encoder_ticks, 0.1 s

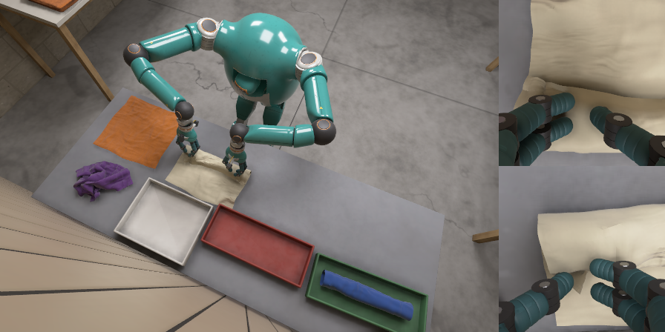R joints 109 62 -86 111 79 -73 -13, 525 -136 62, 26 0 -97, 0 100 0, 13, tips 0 -16 146, 12 15 147, -12 15 147. L joints 109 55 -83 108 -102 76 -11, 527 93 62, 26 -1 -97, -2 -100 1, 13, tips 0 15 145, 12 -14 147, -12 -15 147. Torso joints 409. Base. Camera 929 320 1116, -39 -15 -91, -40 91 2
3293,2752,1071,3315,2942,1214,1895,13,0,-16,146,12,15,147,-12,15,147,3285,2672,1104,3276,883,2917,1919,13,0,15,145,12,-14,147,-12,-15,147,409,0,0,2048

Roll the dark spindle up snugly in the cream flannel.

3289,2750,1069,3314,2936,1217,1898,13,0,-16,145,12,15,147,-12,15,147,3281,2671,1102,3275,878,2913,1920,13,0,16,145,12,-14,147,-12,-15,147,409,0,0,2048
